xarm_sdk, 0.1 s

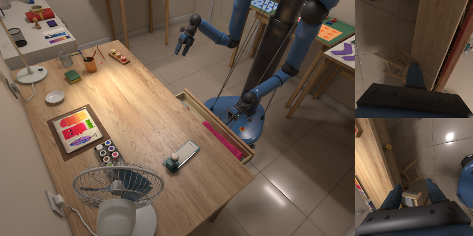R 416 -332 842, 47 0 -88, -88 -2 -47, 64. L 483 202 664, 81 1 -58, 58 0 81, 0. Base. Camera 1207 647 1656, -41 -50 -76, -81 59 5
right.set_servo_cartesian([416.3, -331.6, 841.8, -152.0, -0.2, -89.1])
right.set_gripper_position(575)
left.set_servo_cartesian([483.2, 202.5, 664.1, 125.5, 0.0, 90.4])
left.set_gripper_position(0)
base.move(0.0, 0.0, 0.0)

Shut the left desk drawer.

right.set_servo_cartesian([417.6, -331.6, 841.1, -152.1, -0.2, -89.1])
left.set_servo_cartesian([518.4, 202.9, 663.4, 122.6, 0.0, 90.4])
left.set_gripper_position(13)
base.move(-0.1, 0.1, 0.0)
